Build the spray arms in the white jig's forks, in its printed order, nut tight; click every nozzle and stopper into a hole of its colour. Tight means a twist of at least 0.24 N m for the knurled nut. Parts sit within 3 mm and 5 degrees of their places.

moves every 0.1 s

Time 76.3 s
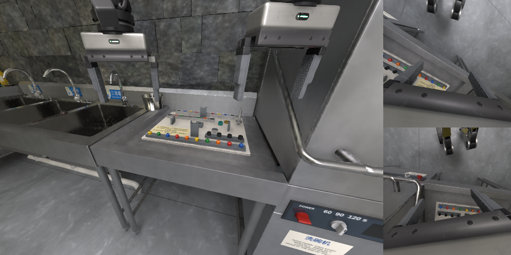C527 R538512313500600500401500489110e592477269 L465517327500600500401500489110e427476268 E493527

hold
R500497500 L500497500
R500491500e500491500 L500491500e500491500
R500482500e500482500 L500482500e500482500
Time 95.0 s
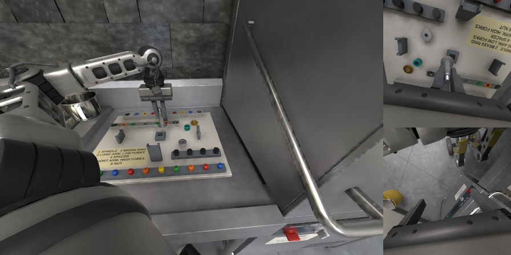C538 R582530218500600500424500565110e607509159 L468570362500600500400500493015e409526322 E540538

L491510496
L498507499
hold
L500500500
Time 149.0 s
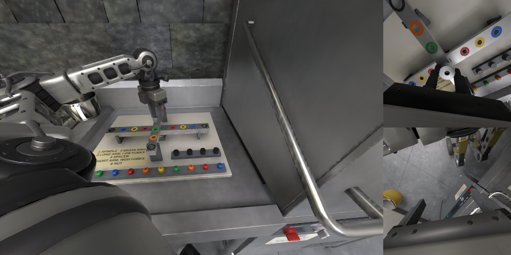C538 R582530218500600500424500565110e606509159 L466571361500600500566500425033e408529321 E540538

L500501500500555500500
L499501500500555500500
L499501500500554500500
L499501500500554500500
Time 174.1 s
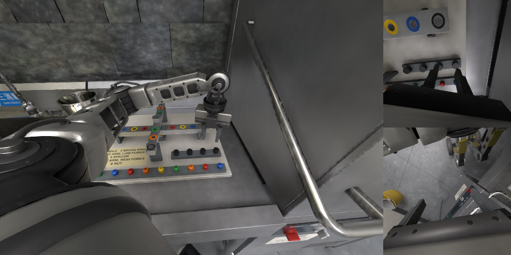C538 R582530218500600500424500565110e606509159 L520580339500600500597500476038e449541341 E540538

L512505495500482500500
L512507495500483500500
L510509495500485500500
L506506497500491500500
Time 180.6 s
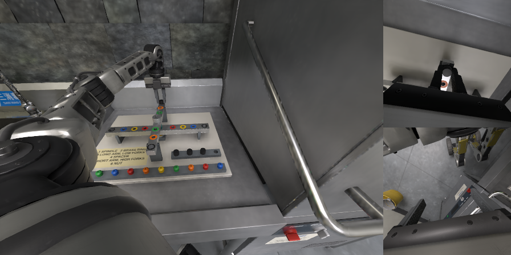C538 R582530218500600500424500565110e607509159 L464572400500600500600500507021e432533337 E540538

L501499500
hold
hold
L501499500500500500514
hold
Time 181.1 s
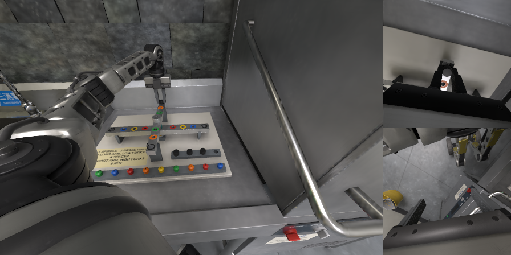C538 R582529218500600500424500565110e607509159 L464572400500600500600500507034e432533337 E540538

hold
hold
L499497500
L499491500
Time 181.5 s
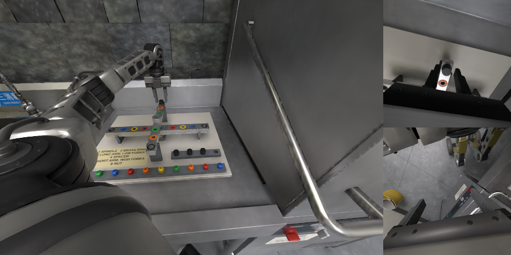C538 R582530218500600500424500565110e606509159 L464570400500600500600500507035e432533337 E540538

L502484495500500500503
L506478485
L509481473
L513492460e475498488
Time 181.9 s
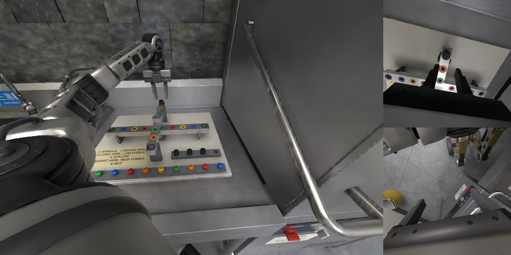C538 R582530218500600500424500565110e606509159 L467563391500600501600500507038e429532336 E540538

L516501452
L518505449
L518505450
L518504450
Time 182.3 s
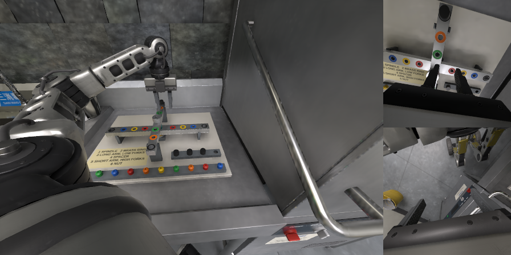C538 R582530218500600500424500565110e607509159 L474564369500600501600500507038e419531330 E540538

L518504450
L518504450
L518505450
L518504450
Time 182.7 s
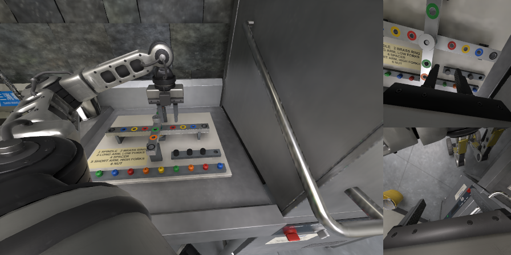C538 R582530218500600500424500565110e607509159 L482566347499600501600500507038e416531328 E540538

L516511455
L513524464
L508535477
L504540490
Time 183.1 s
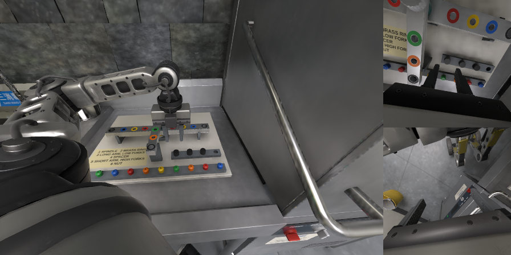C538 R582530218500600500424500565110e606509159 L487577334500600500600500507038e416533328 E540538

L501536498
L500525500
L500513500
hold
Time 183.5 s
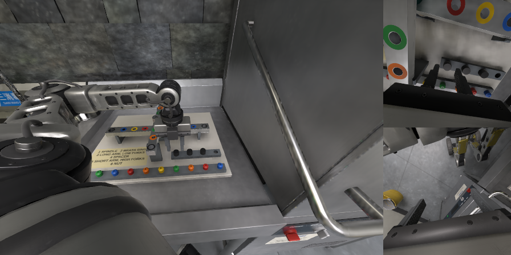C538 R582530218500600500424500565110e607509159 L487587334500600500600500507038e415535327 E540538

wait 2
L501500500
R500500501 L502500500 B500500502
R500500502 L503500500 B500500506
R500500503500499500500 L503500501500501500500 B500500509
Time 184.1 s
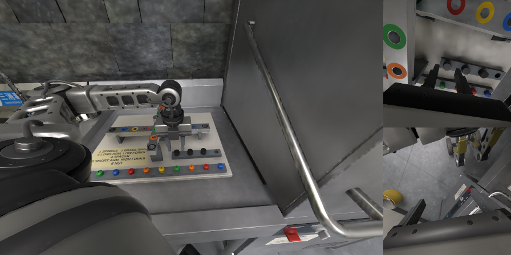C538 R582530218500600500424500565110e607509159 L487587334500600500600500507038e416535327 E540538

R500500503 L504500501 B500500511
R500500503500499500500 L506500500500502500500 B500500513
R500500503500499500500 L508500500500502500500 B500500515
R501500503500499500500 L510500501500503500500 B500500517
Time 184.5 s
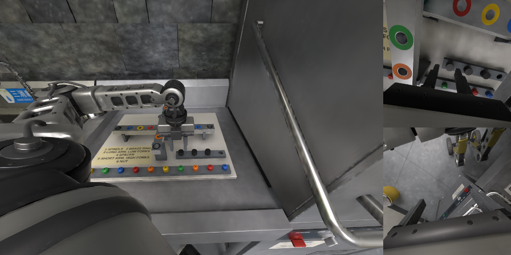C538 R582530219500600500423500563110e607508160 L490587334500600500600500504038e418536329 E540538

R501500503500499500500 L512500501500503500500e512501508 B500500519
R500500503500499500500 L513500500500503500500 B500500520
R500500503500499500500 L514500500500504499500 B500500521
R500500502 L515500500500504500500 B500500522
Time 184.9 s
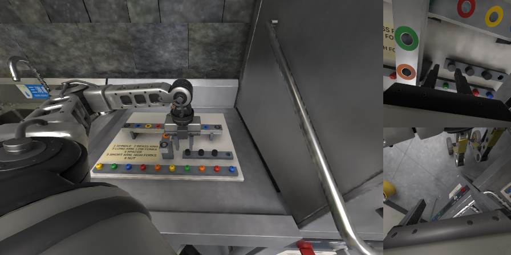C538 R582529221500600500422500562110e607507161 L496586334500600500600500499038e424537332 E540538

R500500501 L517500500500504500500 B500500523
R500500501 L517500499500504500500 B500500523
L517500499500504500500 B500500522
L517500499500505500500 B500500522
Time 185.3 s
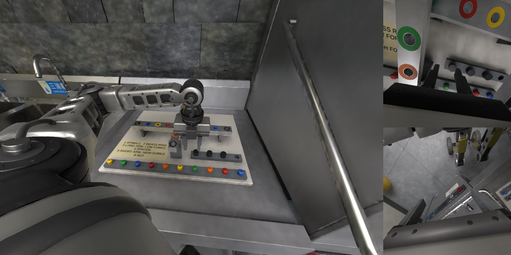C538 R582529221500600500421500562110e607506161 L503586334500600500600500493038e431539336 E540538

L517500498500505500500 B500500521
R500500499 L517500498500504500500 B500500520
R500500498 L516500498500504500500 B500500518
R500500498 L515500498500504499500 B500500516
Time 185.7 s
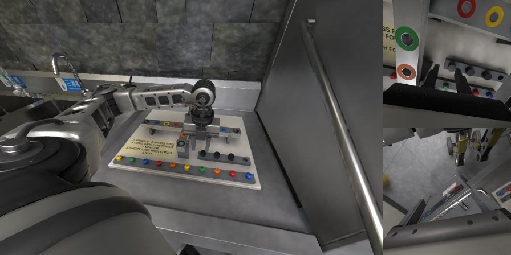C538 R582529221500600500421500562110e607507161 L510586333500600500599500486038e439541339 E540538

R500500498 L514500498500504499500 B500500514
R500500497500501500500 L513500498500503500500 B500500512
R500500497 L511500498500503500500 B500500510
R500500497500501500500 L509500498 B500500507
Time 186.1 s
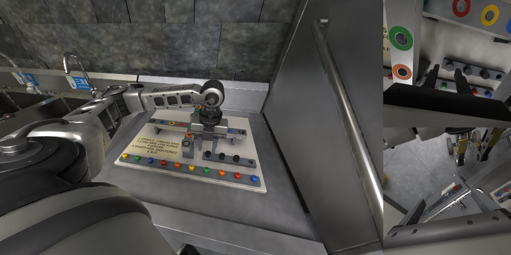C538 R582529220500600500422500563110e607507160 L516586332500600500598500481038e445542340 E540538

R499500496500502500500 L507500498500502500500 B500500504
R500500496 L506500499
R500500496500501500500 L504500499500501500500
L503500499
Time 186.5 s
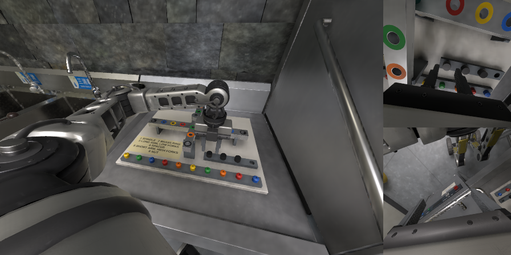C538 R582529218500600500423500564110e607509159 L519586332500600500598500479038e448542340 E540538

R500500499 L502500499500501500500
hold
hold
hold
L499503501
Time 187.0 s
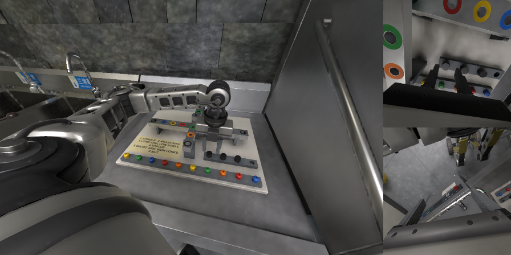C538 R582529218500600500423500564110e607509159 L519586331500600500598500478038e449542341 E540538

L498506501
L498510501
L499513501
L500512501
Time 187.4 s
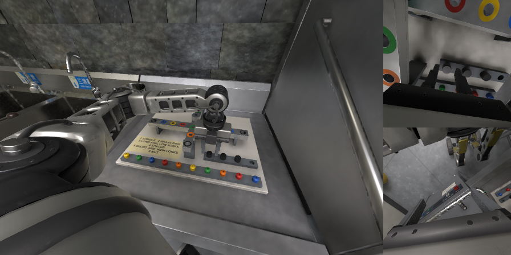C538 R582529218500600500423500564110e607509159 L519590332500600500597500478038e447544340 E540538

L500508500
L500504500
hold
L500500500
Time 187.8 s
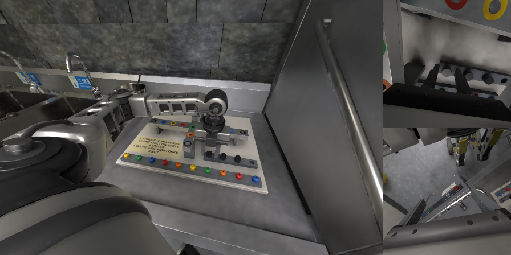C538 R582529218500600500423500564110e607509159 L519593332500600500598500478038e447545340 E540538

L500500500501500500462
hold
hold
hold
L500499500
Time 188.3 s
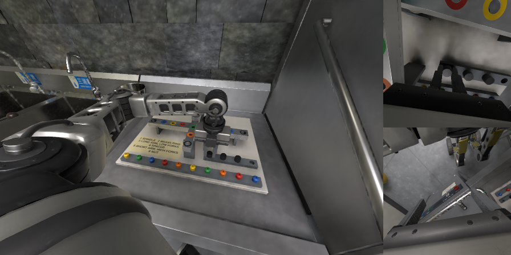C538 R582529218500600500423500564110e607509159 L519593332500600500598500478021e447545340 E540538

L500494500
L500486500
L500475500
L500466499
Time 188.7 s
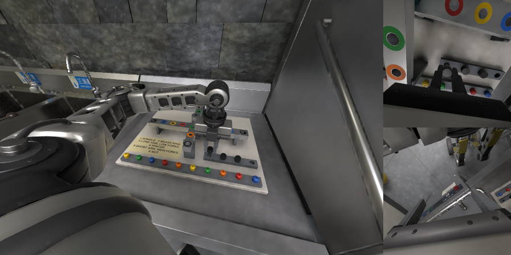C538 R582529218500600500423500564110e607509159 L519584332500600501598500478021e448543340 E540538

L500456500e505478504
L498452502e501466504
L488459508e490467501
L476472516
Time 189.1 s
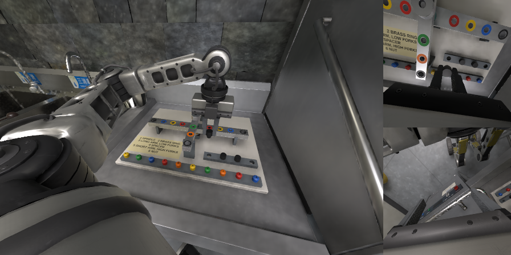C538 R582529218500600500423500564110e606509159 L515566334500600501597500478021e447530342 E540538

L465488524
L459501528
L457507530
L458507530
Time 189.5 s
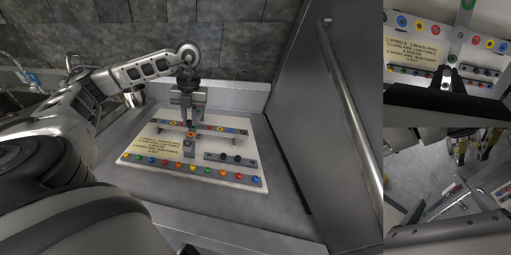C538 R582529218500600500423500564110e607509159 L497566347500600500598500478021e430530336 E540538

L458507530
L457507530
L457507529
L457507529
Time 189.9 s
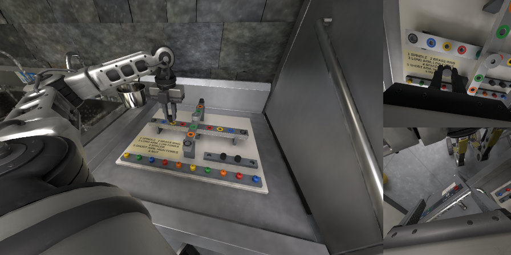C538 R582529218500600500423500564110e607509159 L479569360500600500598500478021e417530329 E540538

L457507530500499501500
L458507529
L462508526
L468510522
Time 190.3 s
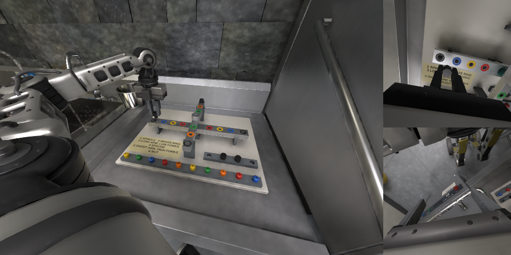C538 R582529218500600500423500564110e607509159 L461572372500600500598500479021e410529323 E540538

L481512514
L493513505
L499508501
hold
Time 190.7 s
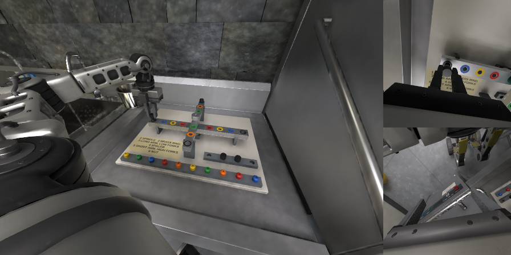C538 R582529218500600500423500564110e607509159 L458576374499600500598500479021e409530322 E540538

hold
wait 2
L501503501
L501506502500500499500
L501508502
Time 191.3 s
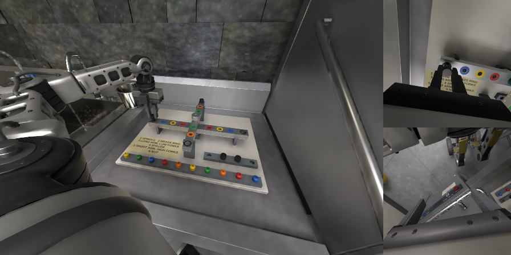C538 R582529218500600500423500564110e607509159 L458578375500600500598500479021e409530322 E540538

L500510500
L500513500
L500514500
L500513500
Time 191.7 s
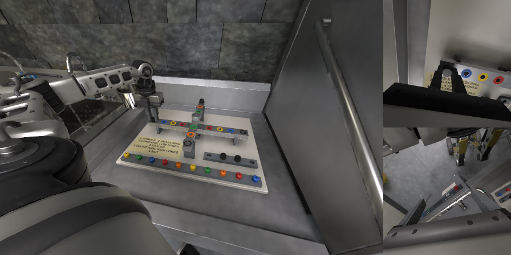C538 R582529218500600500423500564110e607509160 L458581375500600501598500479021e409530322 E540538

L501515500
L501516500
L501515500
L501509500
L501503500
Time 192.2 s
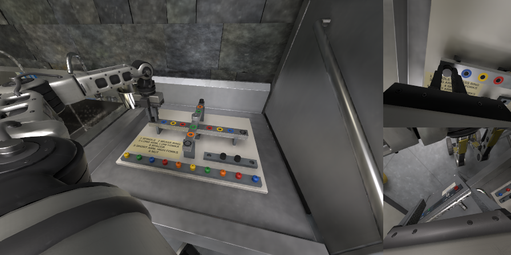C538 R582529218500600500423500564110e607509160 L458581375500600501598500479021e409530322 E540538

L501500500
L501498500
hold
L501498500
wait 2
L500500500500500500500
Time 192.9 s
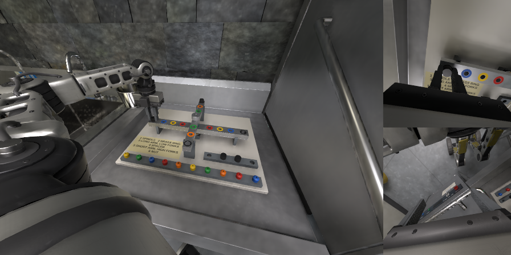C538 R582529218500600500423500564110e607509159 L458581375500600500598500479021e409530322 E540538

hold
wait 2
L500500500500500500514
hold
hold
